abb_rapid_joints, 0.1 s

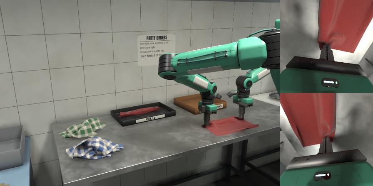R joints 78 35 -114 108 70 -66 -5, 474 -139 33, -1 0 -100, 100 -9 -1, 2. L joints 78 30 -112 101 73 -65 -20, 509 109 28, 0 -1 -100, -99 13 0, 2. Torso joints 781. Base. Camera -411 1031 567, 85 -46 -27, -48 -88 -3
T_ROB_R: MoveAbsJ [78.1,34.8,-113.6,108.4,70.2,-65.5,-4.7], vmax, fine, tool0;
T_ROB_R: g_MoveTo 1.9;
T_ROB_L: MoveAbsJ [77.8,29.5,-112.4,101.1,73.0,-64.5,-20.2], vmax, fine, tool0;
T_ROB_L: g_MoveTo 2.2;
Set_torso [781.1];
Set_base [0.0,0.0,0.0];

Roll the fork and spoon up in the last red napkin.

T_ROB_R: MoveAbsJ [77.9,34.8,-113.6,108.6,69.6,-65.2,-4.2], vmax, fine, tool0;
T_ROB_R: g_MoveTo 3.8;
T_ROB_L: MoveAbsJ [77.7,29.6,-112.3,101.2,72.6,-64.5,-20.0], vmax, fine, tool0;
T_ROB_L: g_MoveTo 3.5;
